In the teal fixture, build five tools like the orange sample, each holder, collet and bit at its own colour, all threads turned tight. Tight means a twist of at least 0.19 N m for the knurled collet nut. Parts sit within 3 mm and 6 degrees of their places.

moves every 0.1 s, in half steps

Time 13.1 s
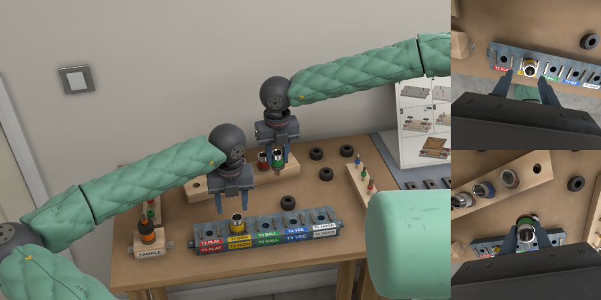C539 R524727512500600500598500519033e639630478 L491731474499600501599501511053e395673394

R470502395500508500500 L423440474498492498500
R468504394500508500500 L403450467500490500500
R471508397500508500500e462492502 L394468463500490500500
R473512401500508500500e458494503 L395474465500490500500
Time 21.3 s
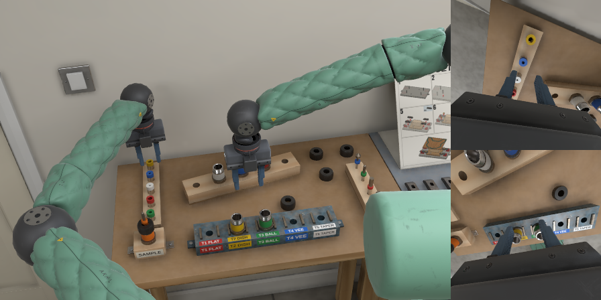C539 R503728495500600502599500516052e622626478 L432739535501600499598500522038e407677408

R442500593498490500500e428548516 L476532587
R442504591500490500500e423554515 L481534568502498502500
R442508591500490500500e417560514 L489528542
R443514585500490502500 L495520519
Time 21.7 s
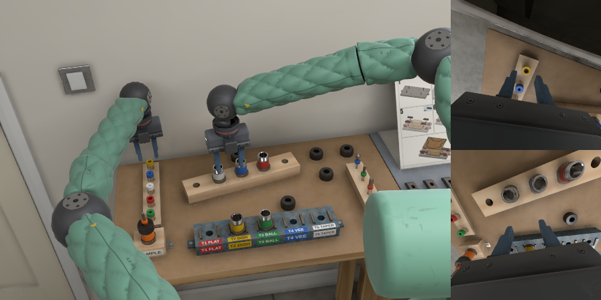C539 R490730514500600500597500523052e609634480 L428746548500600500597500523038e421680420

R450518575500492502500 L499506506
R462526561502494500500 L502500500
R476526540502494500500
R489522518
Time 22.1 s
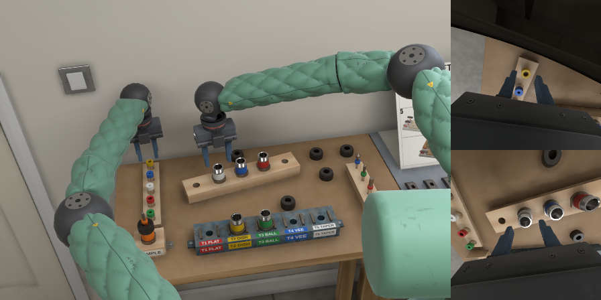C539 R483736525500600500596500527052e598643481 L428747549500600500597500523038e422681421

R499510504
hold
R504496497500500500500
hold
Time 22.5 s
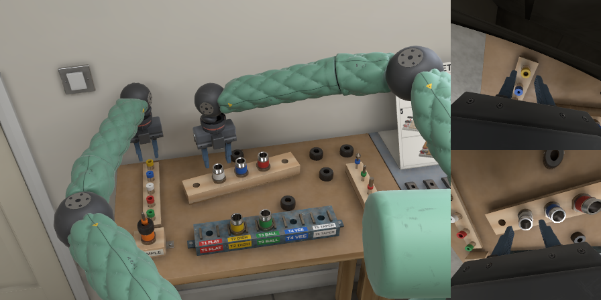C539 R483737526500600500596500528052e597644482 L428747549500600500597500523038e422681421

R502498500 L502500498
R502504500 L502508498
R502510498 L502516498
R502520498 L504520497
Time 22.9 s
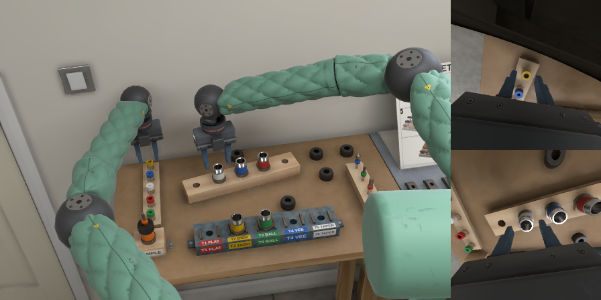C539 R482738526500600500596500528052e597645482 L428750549500600500597500523038e422682421

R502528498 L504518497500500500462
R504534497e478538504 L502510498
R504532497e478532502 L502502498
R502522500500500502500
